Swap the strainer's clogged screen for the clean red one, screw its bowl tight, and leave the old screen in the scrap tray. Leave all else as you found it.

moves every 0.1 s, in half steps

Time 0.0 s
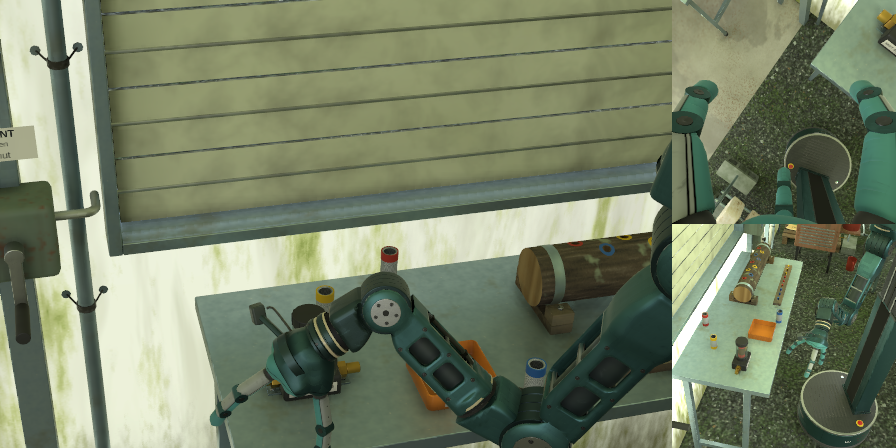C532 R487759539467593515590525537148t500416653i573542653m427542653e572749522

hold
R500494500
R500482500e500482500
R500466500e500464500
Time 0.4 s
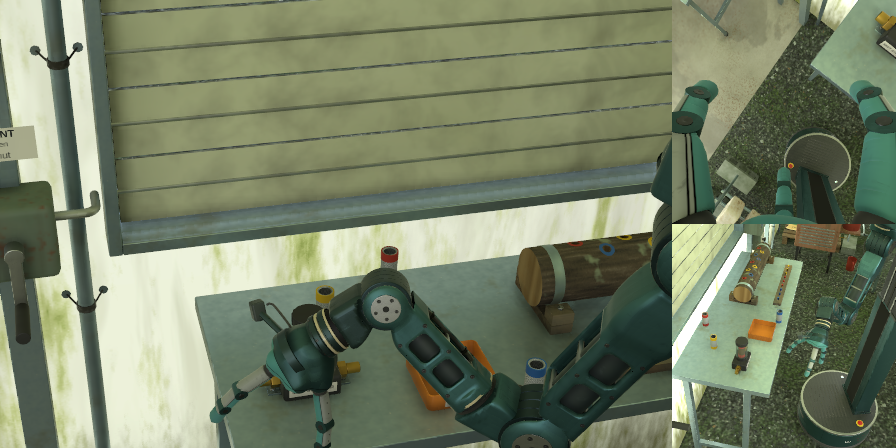C532 R487756539467593515590525537148t500416653i573542653m427542653e572748522

R500450500e500452500
R502444500e496452502
R500446500e496452502
R500452500e498454500
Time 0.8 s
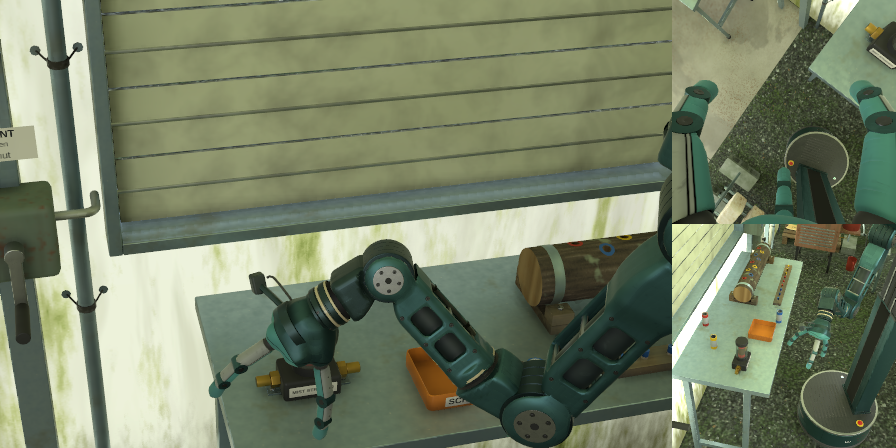C532 R487746539467593515589525537148t500416653i573542653m427542653e571738523

R500458500e500456500
R500460500e502458500
R500470500e508460499
hold
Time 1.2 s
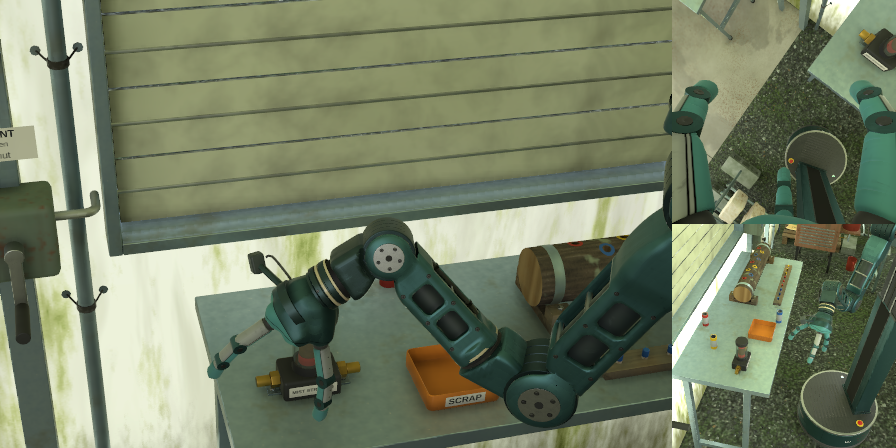C532 R487738539467593515590525537148t500416653i573542653m427542653e572729522

hold
hold
hold
hold
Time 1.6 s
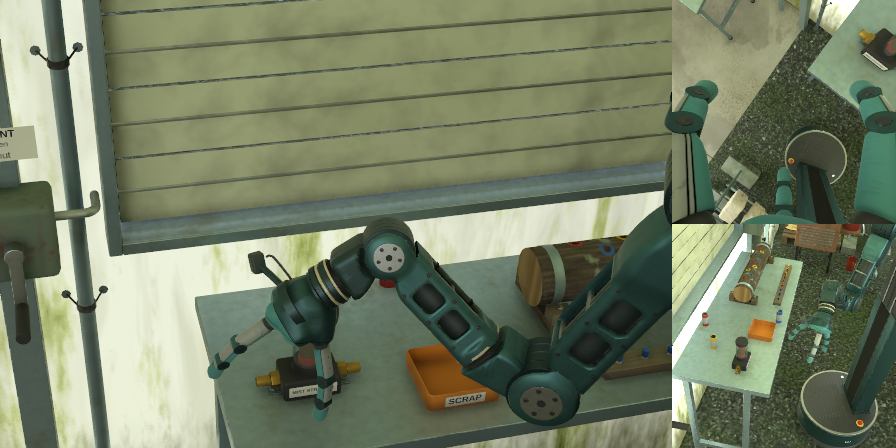C532 R487738539467593515590525537148t500416653i573542653m427542653e572728522

B501500499
B505500491
B514500475
R500500504 B525499456
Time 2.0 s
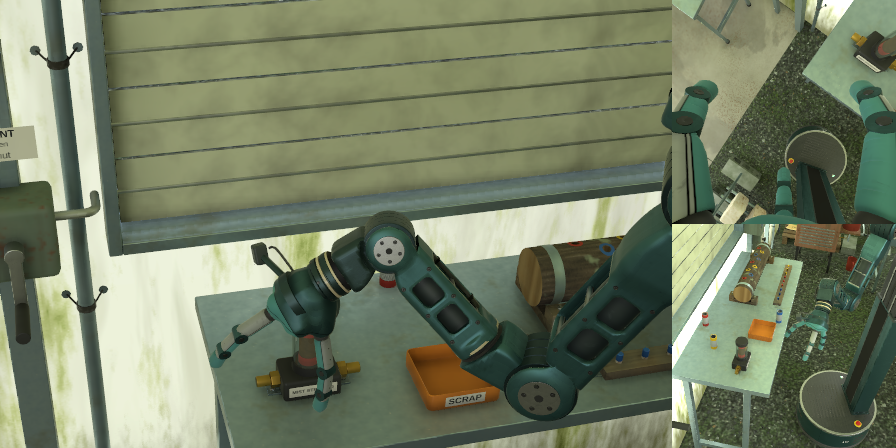C532 R487738546468593517591525533148t500416653i573542653m427542653e572728525

B534498441
R496504514 B540498433
B541497431
B540498432
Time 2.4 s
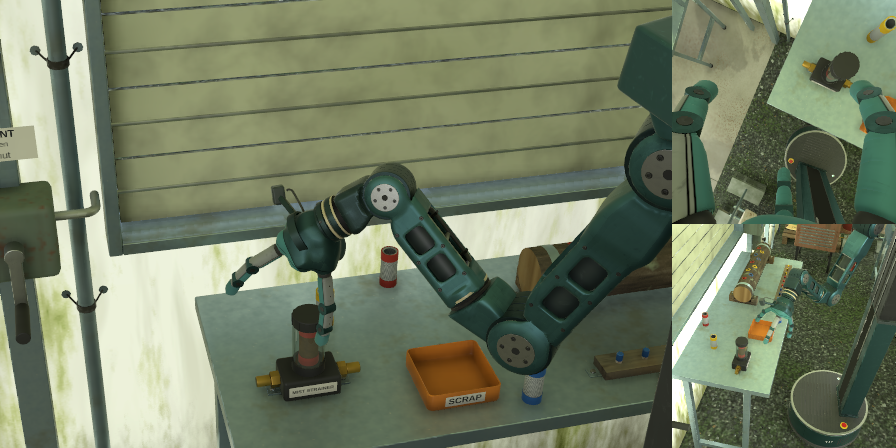C532 R491738587472593522596525515148t500416653i573542653m427542653e571728547

B535498439
B528499453
B518499469
R501498494 B507500488
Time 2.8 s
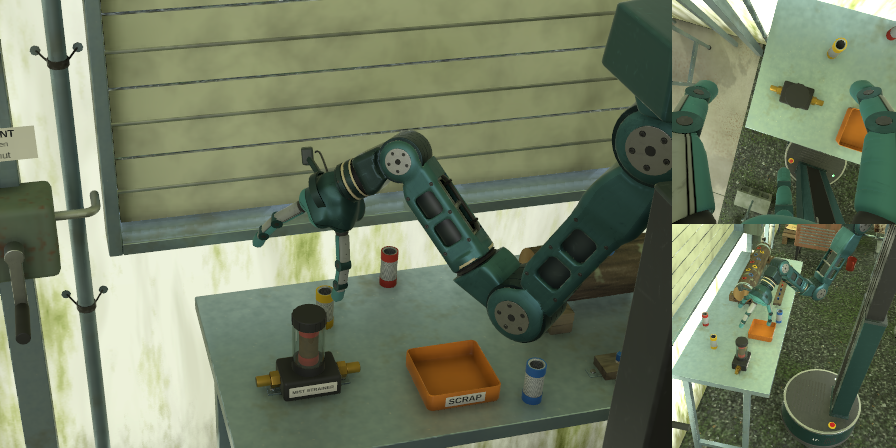C532 R499738610475593525597525503148t500416653i573542653m427542653e573728563

R499498492
hold
hold
hold
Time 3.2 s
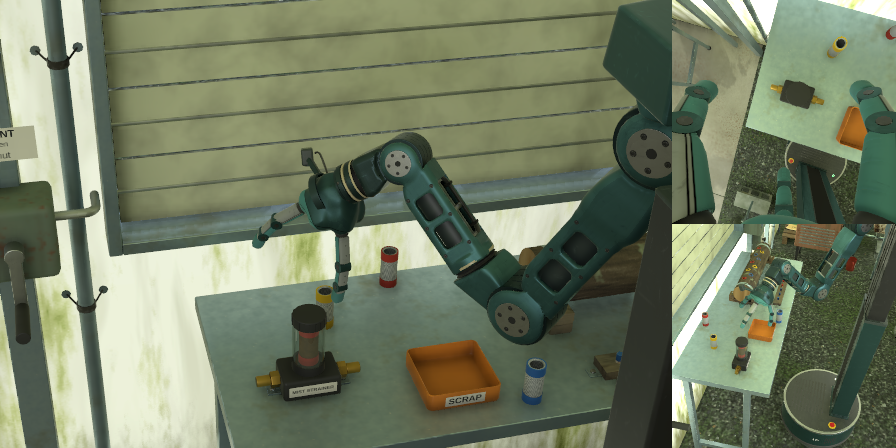C532 R498738608475593526597525504148t500416653i573542653m427542653e573728563

hold
hold
hold
hold
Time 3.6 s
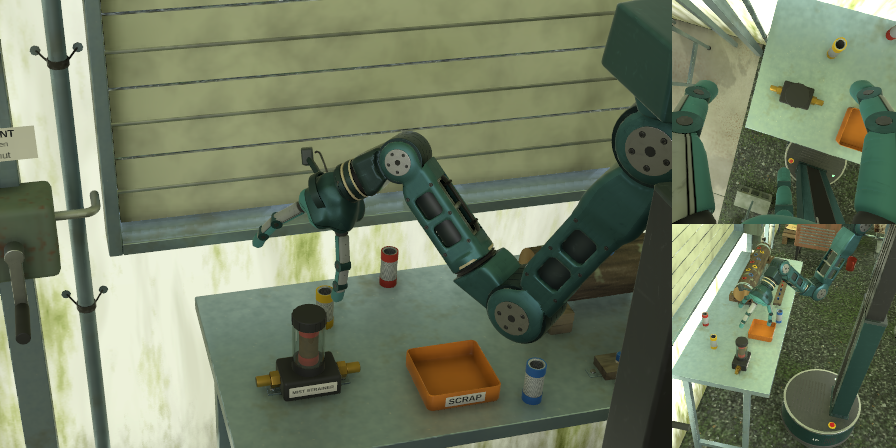C532 R498738609475593526597525504148t500416653i573542653m427542653e573728563

hold
R502500500
R508508505504496502500t500506500i495497500m505497500
R515516508510490505500t500512500i490494500m510494500
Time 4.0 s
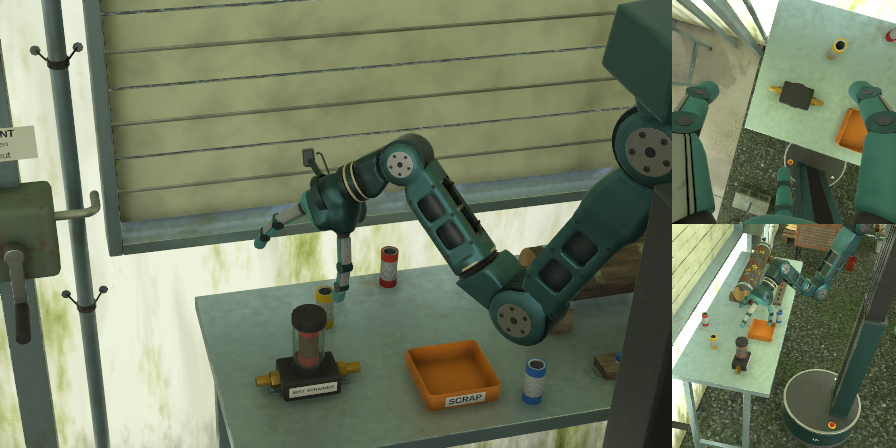C532 R499739609473593527596526506145t500419653i570540653m430540653e574729563

R525524509517482510500t500511500i490494500m510494500
R531530509523478513500t500509500i491495500m509495500
R535534510525476513500t500506500i491495500m509495500
R535534512525476513500t500505500i491495500m509495500
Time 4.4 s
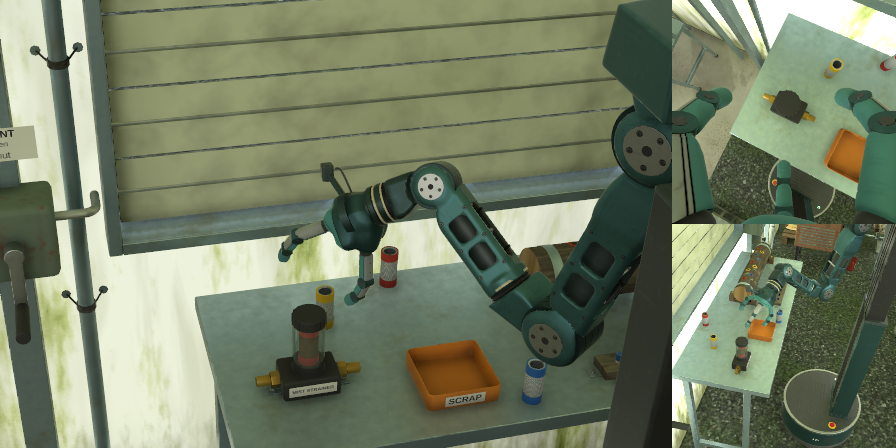C532 R504744611463586535592531522121t500430653i559534653m441534653e585733557

R535536514525476513500t500505500i491495500m509495500
R533536514523478513500t500507500i491495500m509495500
R527528511519482510500t500508500i490494500m510495500
R519518508513488507500t500508500i490494500m510494500
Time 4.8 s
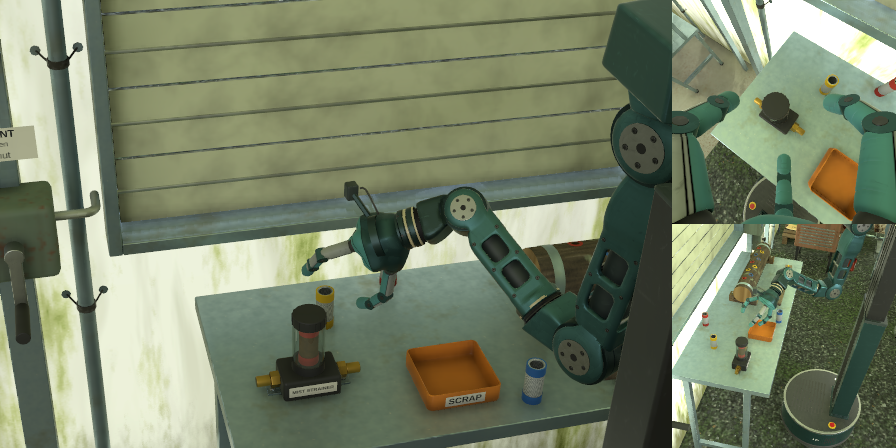C532 R511751614449576541584533542096t500440653i547527653m453527653e595736551

R510510503508494505500t500508500i492495500m508495500
Rt500508500i496498500m504498500
Rt500508500i497498500m503498500
Rt500508500
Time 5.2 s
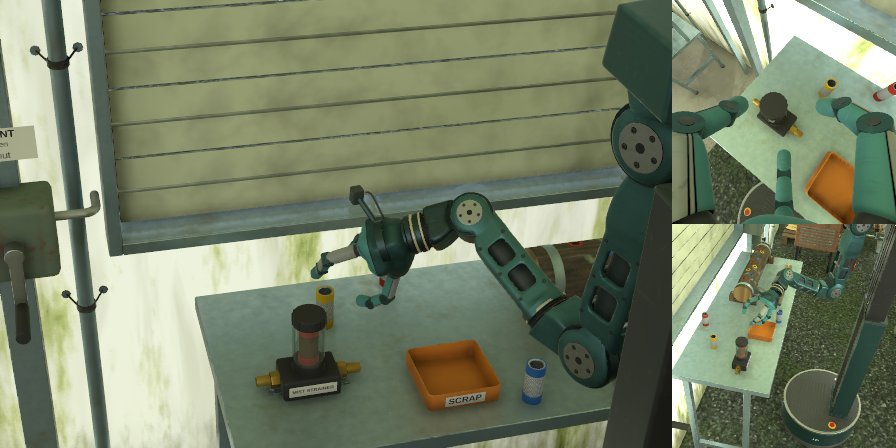C532 R512752614447574542583534544082t500448653i541524653m459524653e596736549

Rt500509499i485491497m516491497
Rt500502500i499500500m501500500
R496500502496504496500t500501500m498501500
R492504503491510491500t500499500i507504501
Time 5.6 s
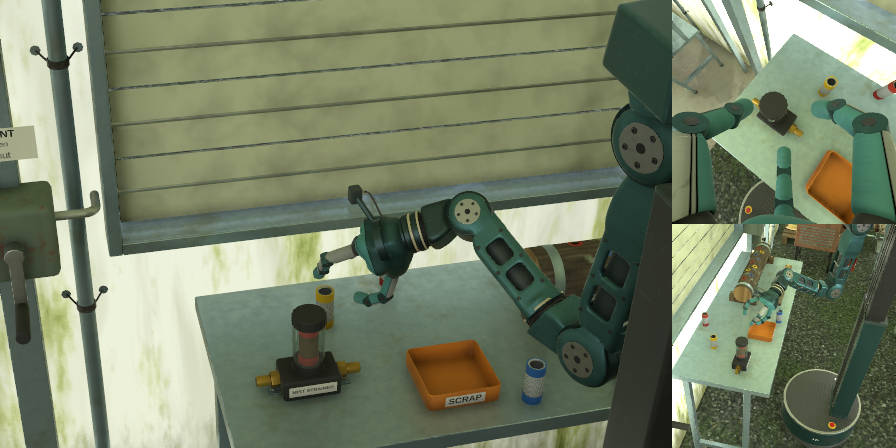C532 R511752614450576542584533542072t500454653i538522653m462522653e596736550

R485508504485518488500
R483512504481526486500
R481510506480528484500
R481510506478528481500
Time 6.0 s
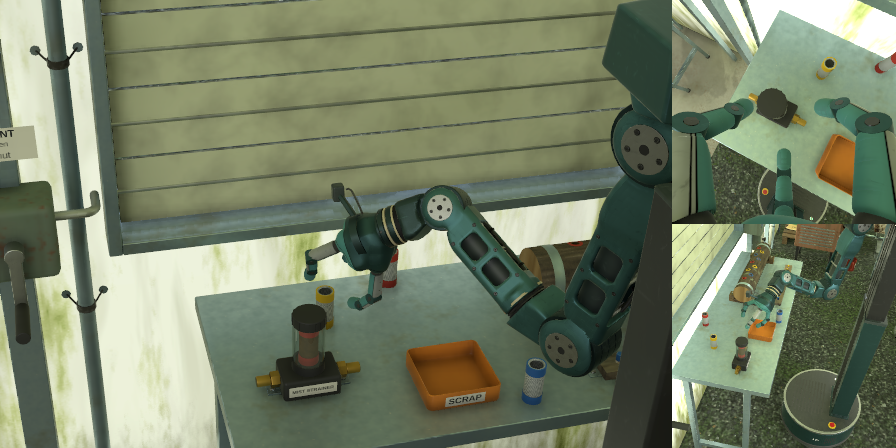C532 R508754615465585538593528523075t500454652i540523653m460523653e590735554

R481510506478528481500
R481512506478528481500
R481512506478528483500
R481512506478528483500
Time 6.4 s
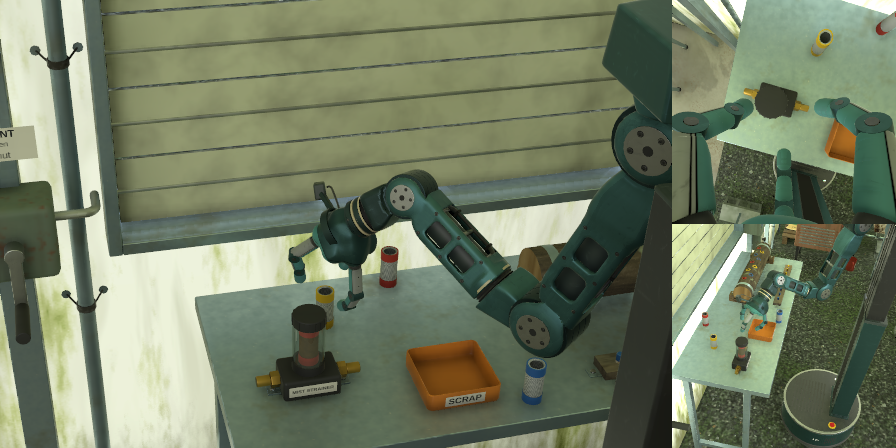C532 R505757616483594529598518500075t500454652i540523653m460523653e580732560

R483512506478528483500
R483510506480528482500
R481510506480528482500
R481512506480528484500
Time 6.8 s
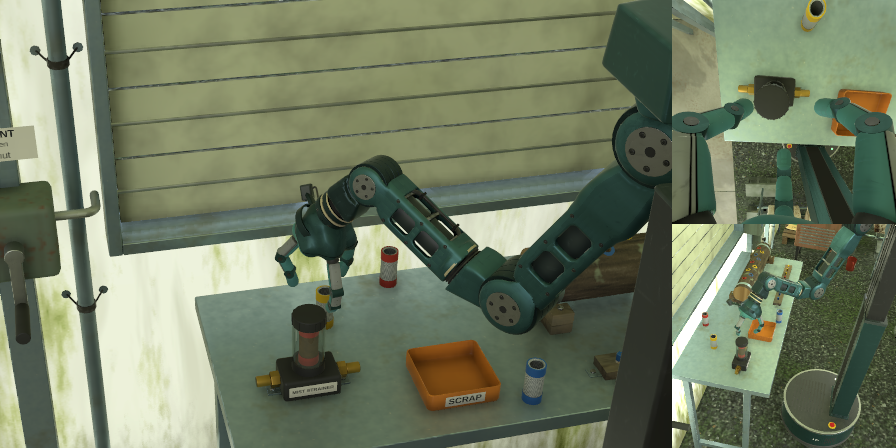C532 R502760617500599516598504479075t500454652i540523653m460523653e570726566

R483512508478526483500
R483512508478526483500
R483512508478528483500
R483518506480528484500
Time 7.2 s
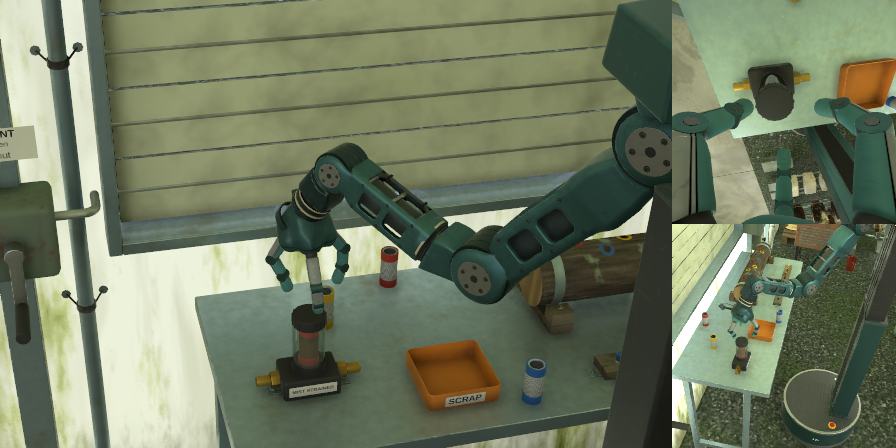C532 R499762618513599499591487461075t500454652i540523653m460523653e560719573

R485540506485522486500
R490564503489514491500
R496570502494508495500
R500556502
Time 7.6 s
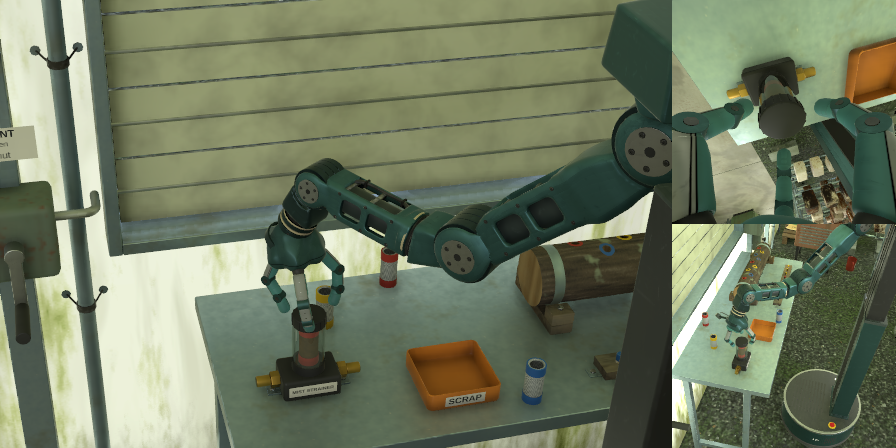C532 R497774619519598490586479453075t500454652i540523653m460523653e554713577

R502532500
hold
hold
R500500500
Rt500503500i497499500m502499500
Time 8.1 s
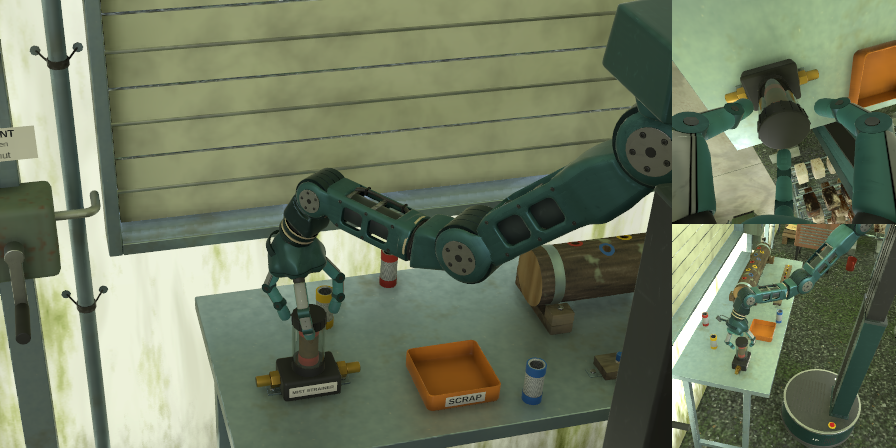C532 R497777619518598491586479453075t500454652i540523653m460523653e555713577

R498500500t500505500i496497500m504497500
R498500500t500505500
R498500500t500505500i495497500m504497500
Rt500505500i495497500m504497500
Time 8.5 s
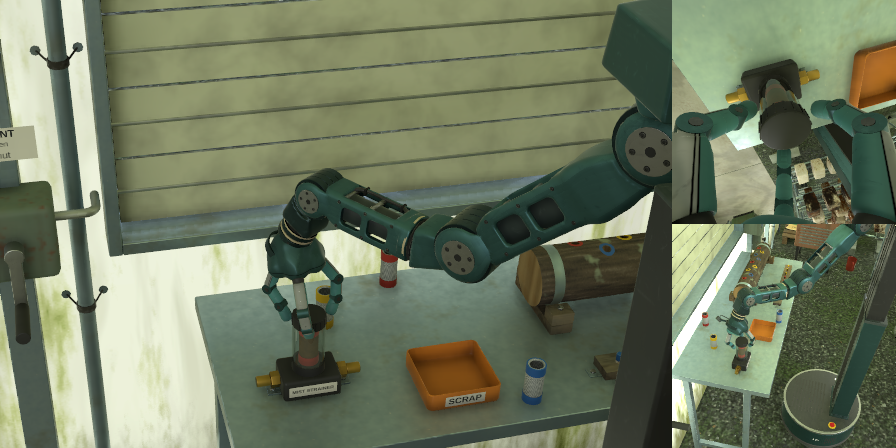C532 R497777619518598491586479453066t500459652i536521653m464521653e554713577

Rt500505500i495497500m504497500
R500500500t500505500i495497500m505497500
Rt500505500i495497500m505497500
R500502500t500505500i499500500m505497500
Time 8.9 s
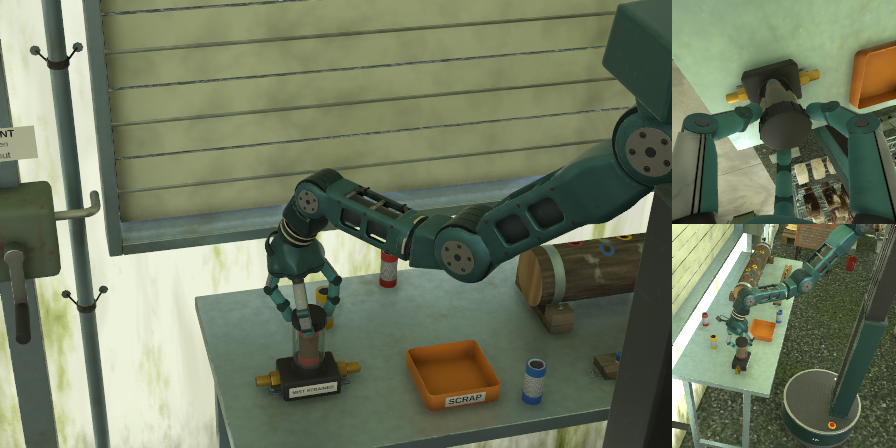C532 R497777619518598491586479453055t500464652i531518653m469518653e554713577

Rt500500499m505497500
Rt500508497i488493496m511494496
Rt500525490i467481483m530483484
R500502500498496500500t500539479i453473465m545474466
R500500500498476500500t500542475i450471459m547473460
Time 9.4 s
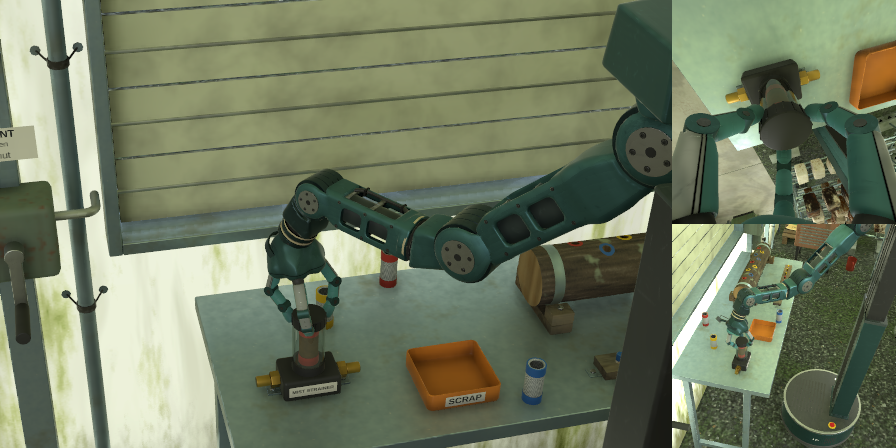C532 R497777619518598490586479454049t500467652i529517652m472516652e554712577

R500500498500450500500t500541476m547473461
R500500496500418498500i451472461
R500498496500394498500t500540477
R500498496498380500500i451472460
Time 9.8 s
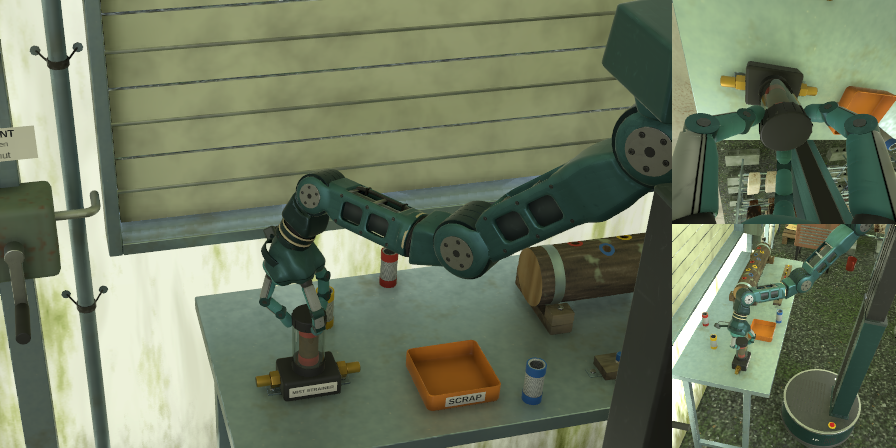C532 R497777618521598501598479501048t500468651i529517652m472516652e554711578

R502498496498376500500
R502498498500376500500
R502498498500378498500
R502498498500378498500
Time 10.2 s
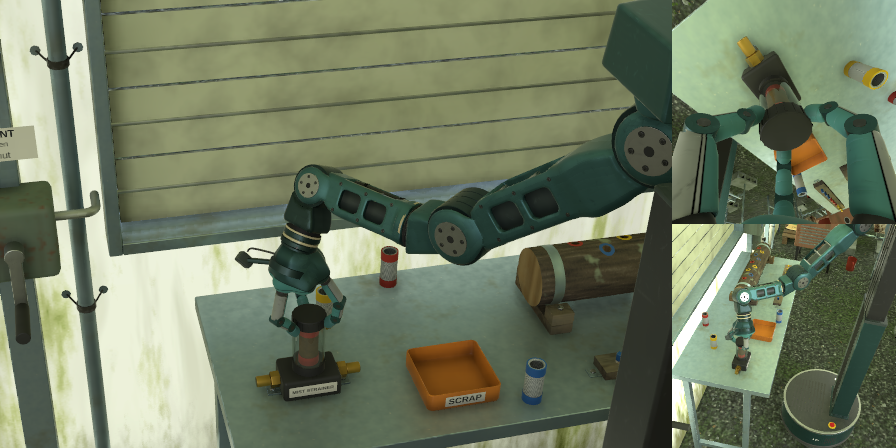C532 R497777618515598515570479568048t500468651i529517652m472516652e552707582

R502498500500378498500
R502498500500378500500
R502498500500378500500
R502498502500378500500
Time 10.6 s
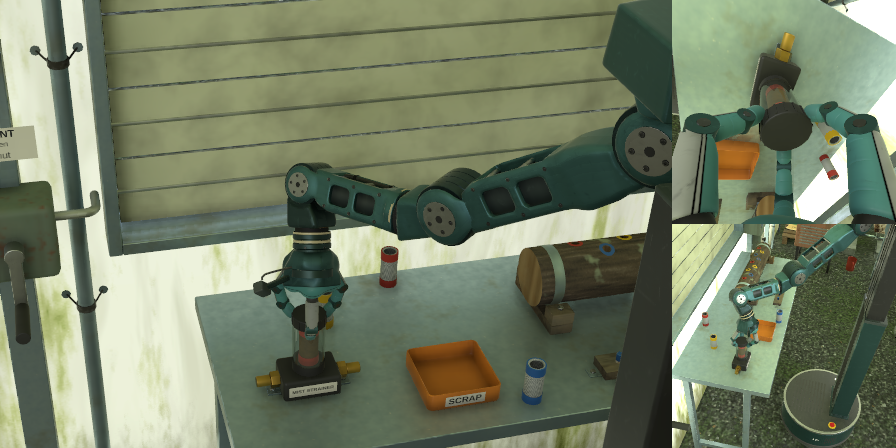C532 R497777618496598520484479597048t500468651i529517652m472516652e547701584

R500498502502378498500
R500498502502378498500
R500498502502378500500
R500498502502378500500
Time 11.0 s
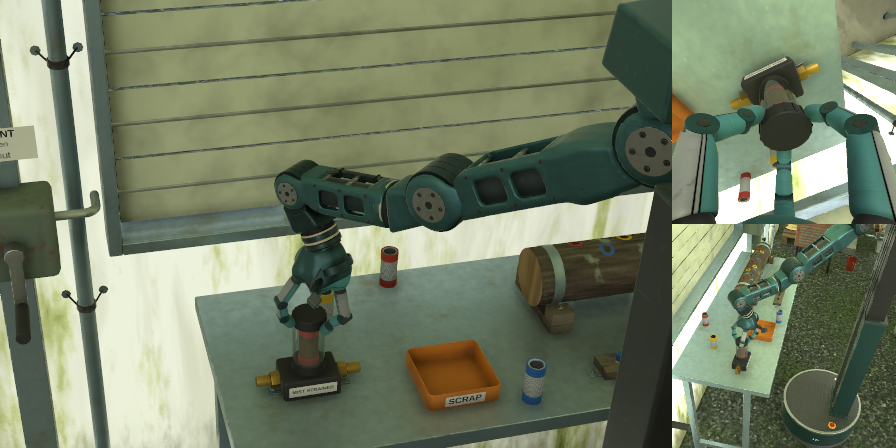C532 R498777619484598512423480560048t500468651i529517652m472516652e544697585

R498498502502378500500
R498498502502378500500
R496498502502378502500
R496498502502376502500
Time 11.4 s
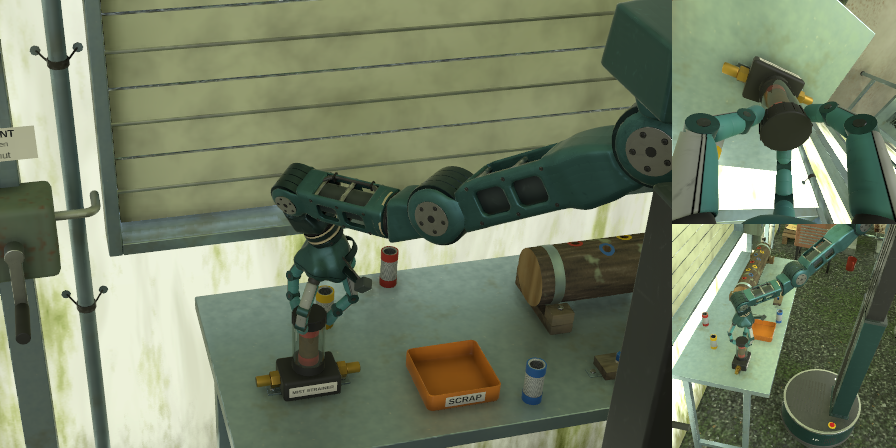C532 R498777619481598493406479472048t500468651i529517652m472516652e545701581

R496498502502376502500
R496498500502376502500
R494498499502376502500
R494498497500376502500
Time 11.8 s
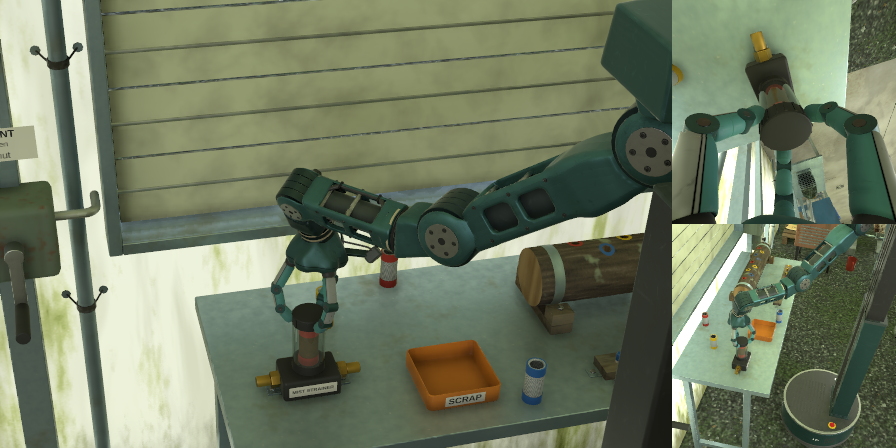C532 R497777619493598481460479411048t500468651i529517652m472516652e549707578

R496498498500378502500
R496498498500378502500
R496498496500380502500
R496498496500396502500
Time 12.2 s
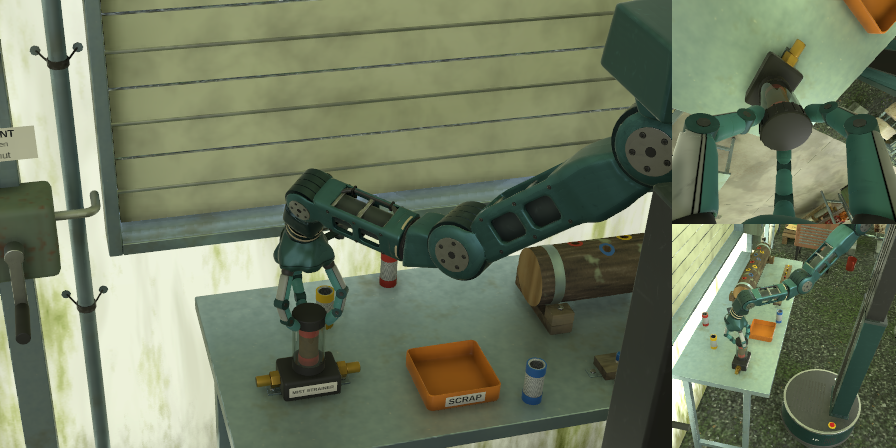C532 R497777619510598481540479411048t500468651i529517652m472516652e553712576

R498498498498418502500
R498498498498452502500
Rt500540478m548474460
hold
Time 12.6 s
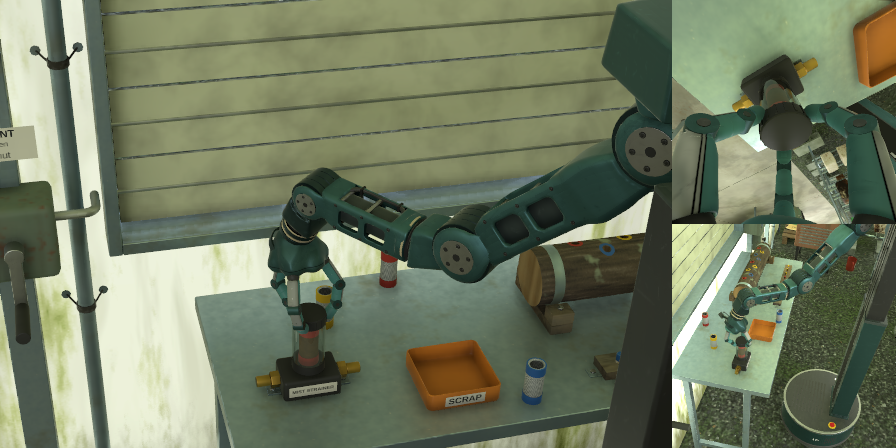C532 R497777619515598486571479433048t500468651i529517652m472516652e554712577

hold
Rt500522491i471483485m529484485
R500496500t500500499i499500500m501500500
R500498500t500499500i501500500m499500500
R500500500t500499500i501500500m499501500
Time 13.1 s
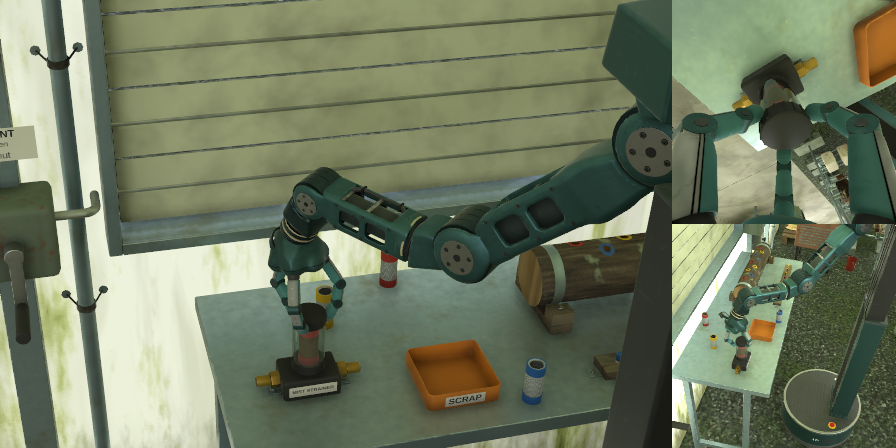C532 R497776619515598486571479433052t500466651i531518653m471517652e554712577

R500500500500504500500t500499500i501500500m499501500
R500500500500510500500t500498500i501501500m499501500
R502500500500530500500t500494501i504502500m494503500
R502500500500552500500t500494501i504502500
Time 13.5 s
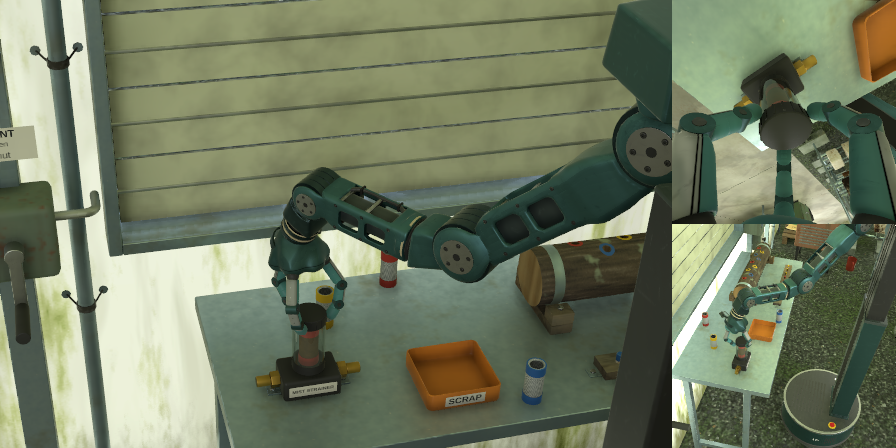C532 R497776619514598484564479426057t500463651i533519653m469518652e554712577

R502500500500582500500t500496501m496502500
R504500500500604500500
R504500502500618500500
R504500502500622500500
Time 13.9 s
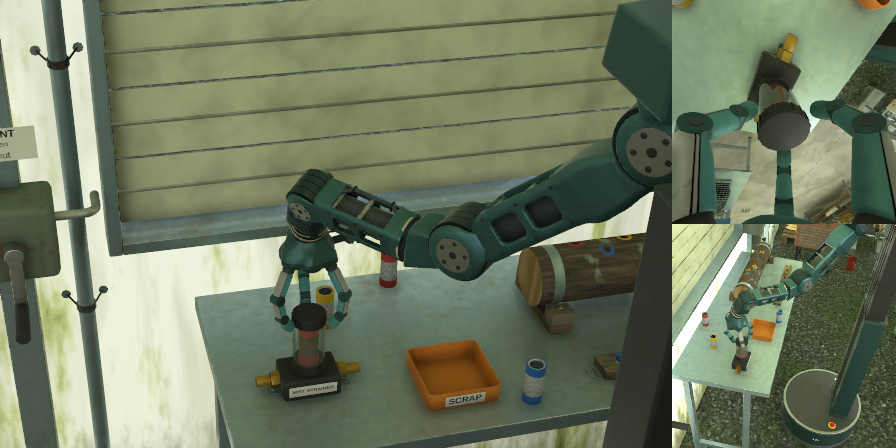C532 R497776619501598479504479402065t500459652i536521653m465520652e552711577

R502498500500622498500
R502498498500620498500
R500500498500620500500
R502500498500620500500
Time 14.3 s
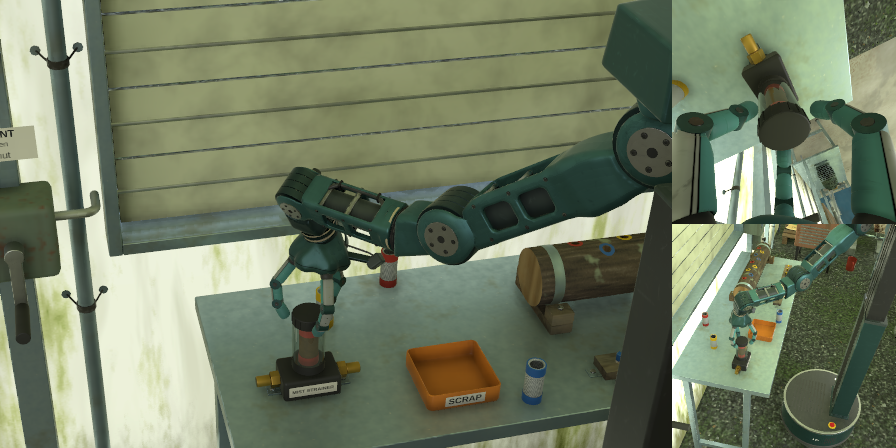C532 R497776619485598485429479433065t500459652i536521653m465520652e548705579

R502498498500620500500
R502498496500620500500
R500500496500620500500
R498500498500622500500
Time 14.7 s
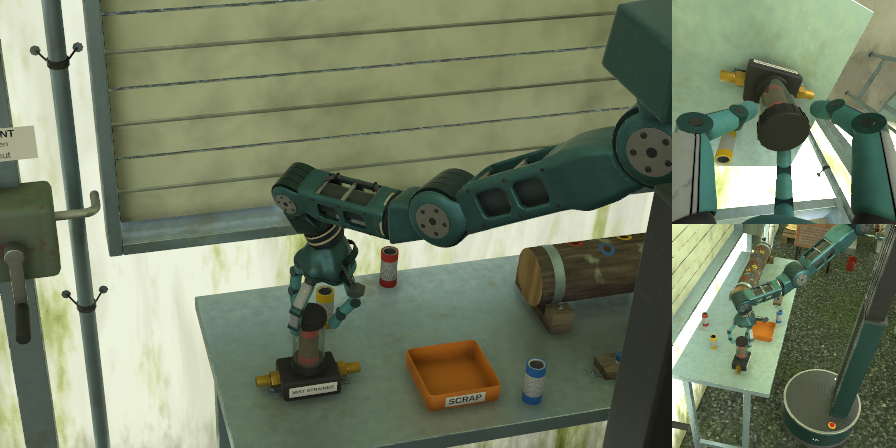C532 R497776618479598502403479508065t500459652i536521653m465520652e545700582

R500500498500622500500
R500498498500620500500
R500500498498620500500
R498500500498620500500
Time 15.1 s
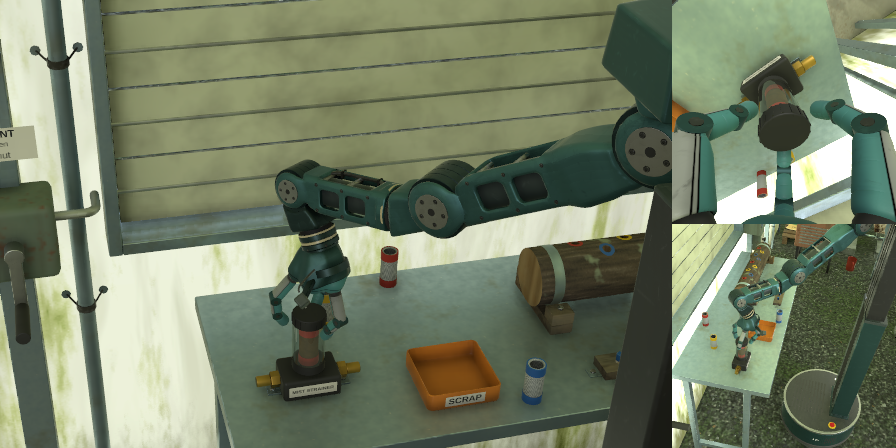C532 R497776618488598517442479578065t500459652i536521653m465520652e545699584

R498500500500622500500
R498500500500622500500
R496500500500620500500
R496500502500620502500
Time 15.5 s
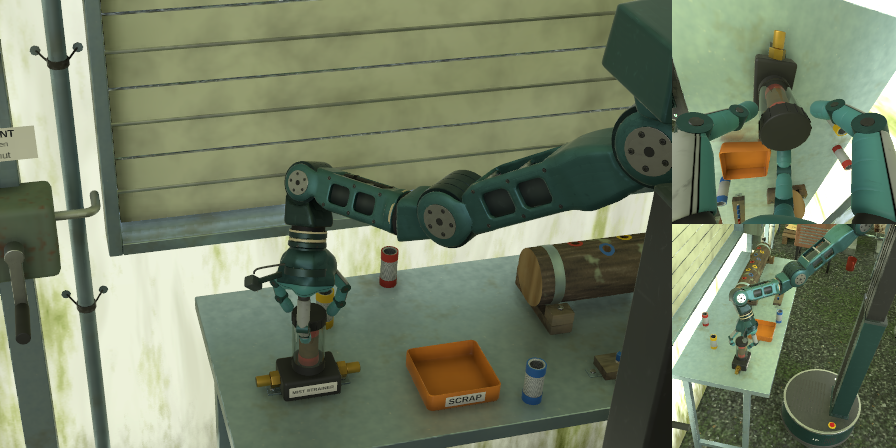C532 R497776618505598521521479595065t500459652i536521653m465520652e549703584

R498500502500620500500
R500500502500620500500
R500500504500620500500
R500502502500620500500
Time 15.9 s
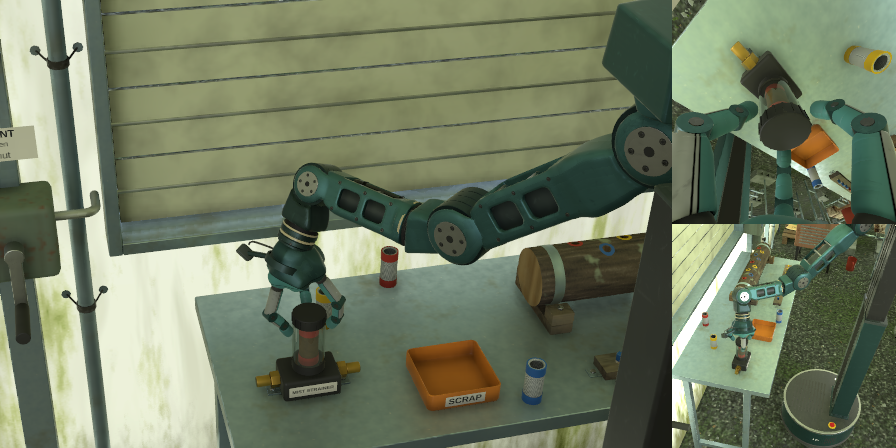C532 R497776619519598510585479548065t500459652i536521653m465520652e553709581

R500500502502622500500
R500500502502618500500
R500500502502602502500
R500500502500580502500
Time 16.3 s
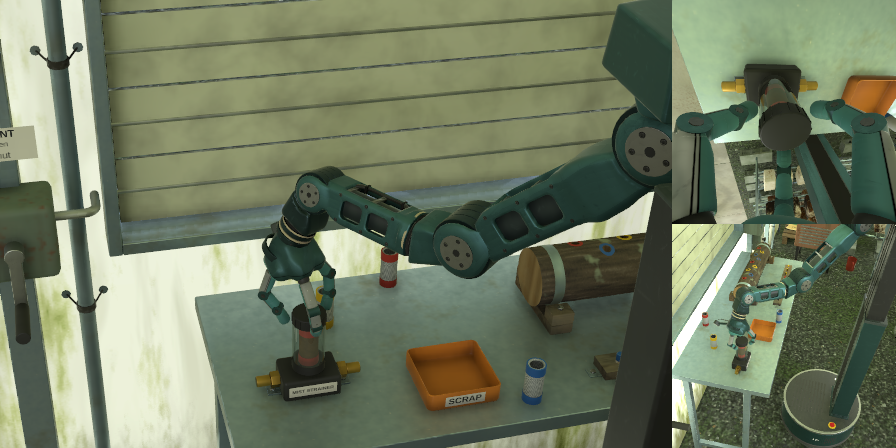C532 R497776619520598494594479472065t500459652i536521653m465520652e554712578

R500500500500546500500
hold
hold
R500500498500500500500
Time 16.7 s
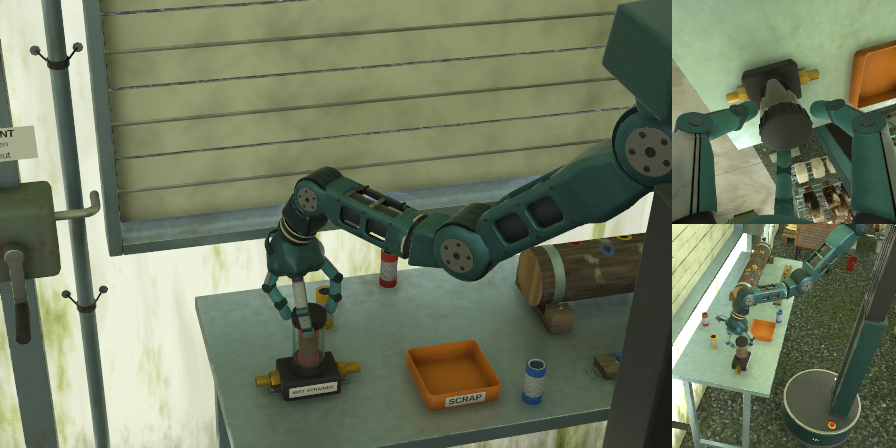C532 R497776619519598490586479453065t500459652i536521653m465520652e554712577

hold
hold
R502498500t500502500i497499500m502499500
Rt500505500i496497500m504497500
hold
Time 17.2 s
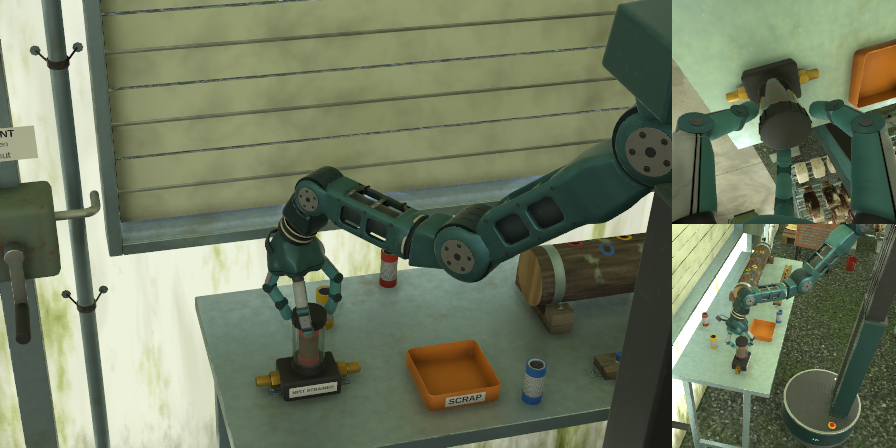C532 R497776619518598490586479453061t500461652i534520653m466520652e554712577

Rt500505500i495497500m504497500
Rt500505500i495497500m504497500
R500502500500496500500t500499500m504498500
R500502498500476500500t500501500i499499500m501500500
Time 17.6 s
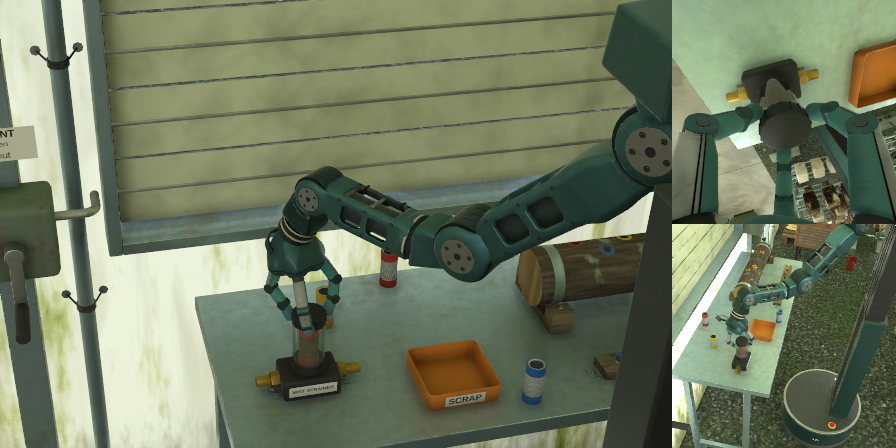C532 R497776619518598490586479454053t500465653i531518653m470517653e554712577

R500500498500450500500t500517494i479488491m520488491
R500500498500418500500t500534484i461477475m538478476
R500500498500394500500t500544475i451471459m547473461
R500498496500382500500i452472460
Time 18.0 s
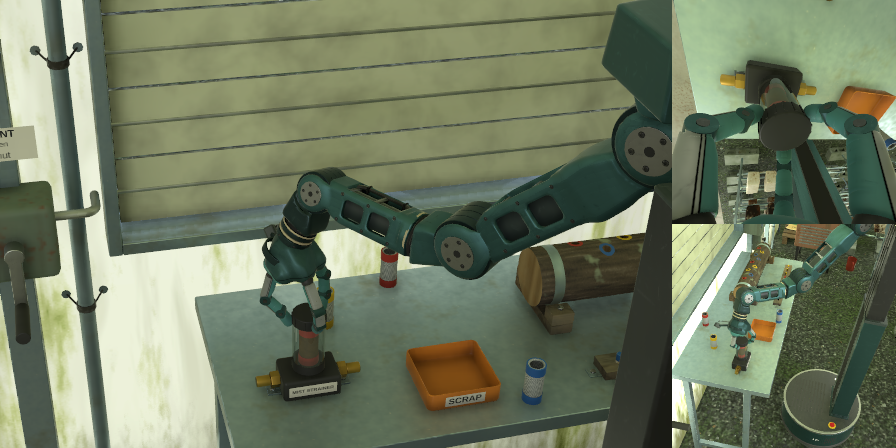C532 R497777619521598499597479492049t500467652i529517652m473516651e554712578

R500496496500378500500t500541476i452472461
R502496496500378500500m546473463
R502496496500378500500
R502496498500378498500
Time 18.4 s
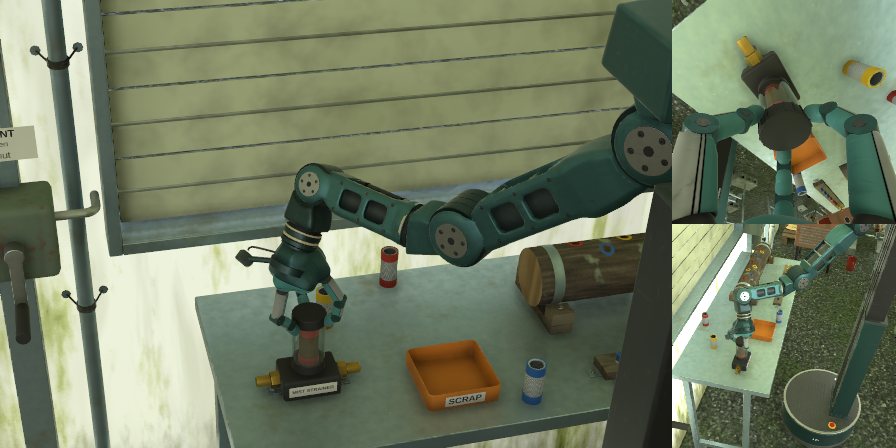C532 R497777618513598517562479575048t500467651i528516652m473516651e552708581

R502496498500378498500
R502496498500378500500
R502496500500378500500
R502496500500380498500
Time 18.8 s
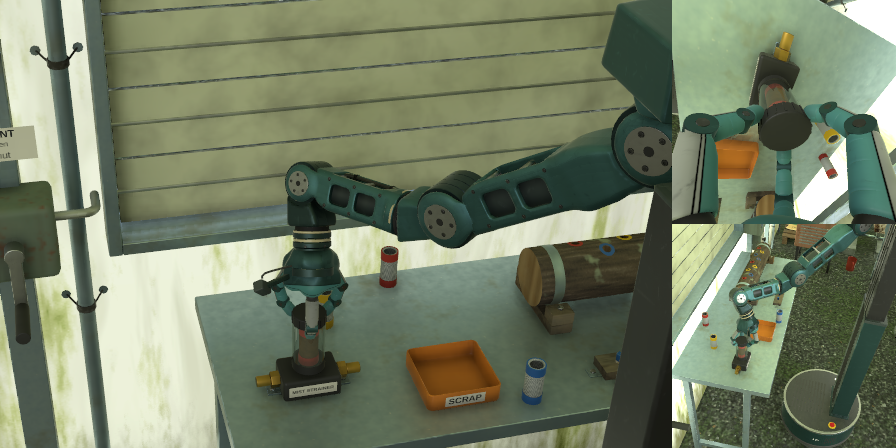C532 R497776618496598521484479596048t500467651i528516652m473516651e548702584

R502496500500380498500
R502496500500378500500
R502496500500378500500
R502496502502378500500
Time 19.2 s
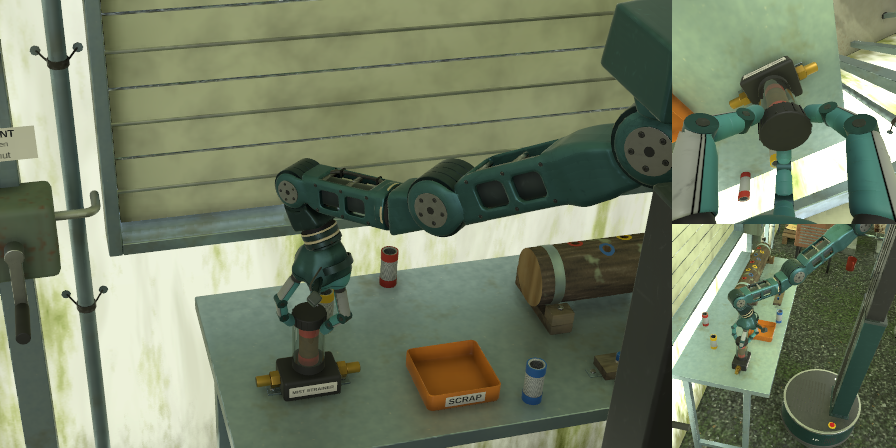C532 R497776619482598510417479552048t500467651i528516652m473516651e545698584

R500496502502378500500
R500496502502378500500
R500496502502376500500
R498496502502376500500
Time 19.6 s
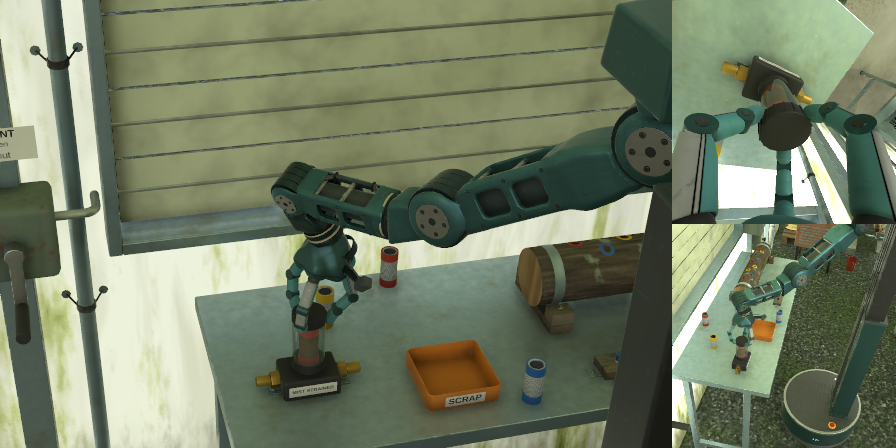C532 R497776619480598493406479472048t500467651i528516652m473516651e546702581

R498496502502378500500
R498496500502378502500
R498496500500378502500
R498496500500376502500
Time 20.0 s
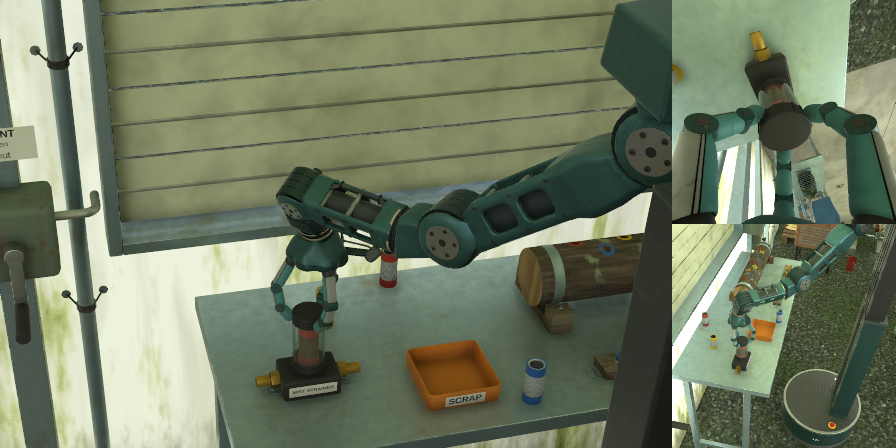C532 R497776619492598480460479411048t500467651i528516652m473516651e549708578

R496496500500376502500
R498496498502378502500
R498496498502382502500
R498496498500396502500
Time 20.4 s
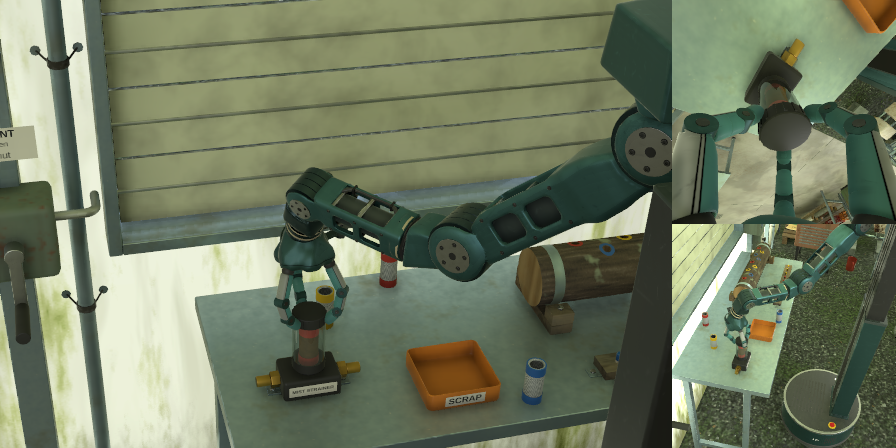C532 R497776619510598481540479411048t500467651i528516652m473516651e553712576

R498496498500418502500
R498496500500454502500
R500496500500482502500
hold
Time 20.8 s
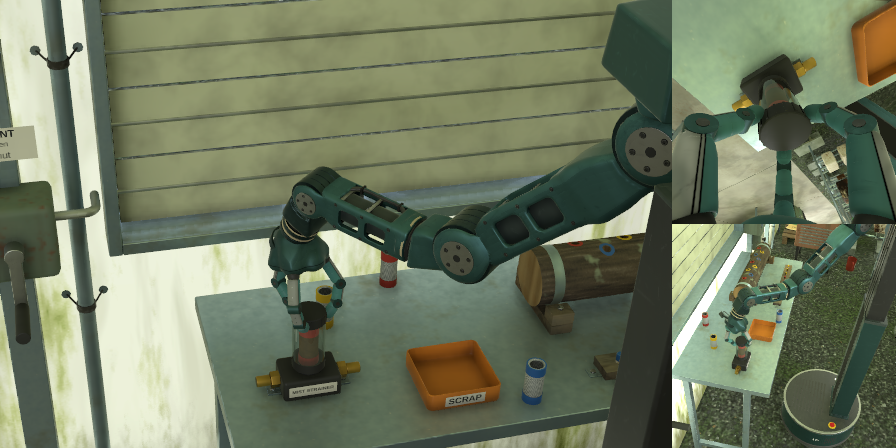C532 R497776619516598486571479432048t500467651i528516652m473516651e554713576

hold
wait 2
R500494500t500541477i453471461
R500492500i453471461
Ri453471461
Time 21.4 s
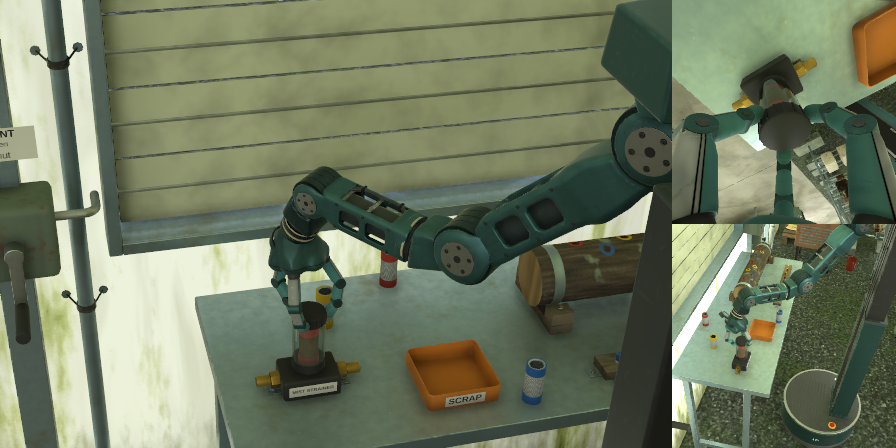C532 R497776619515598486571479433048t500467651i528516652m473516651e554713576

Ri453471461
Ri453471461
Ri453471461m546473463
Rt500523491i472483485m527484486
R500490500t500501500i499500500m501500500
Rt500499500i501500500m499500500
R500494500t500499500i501500500m499501500
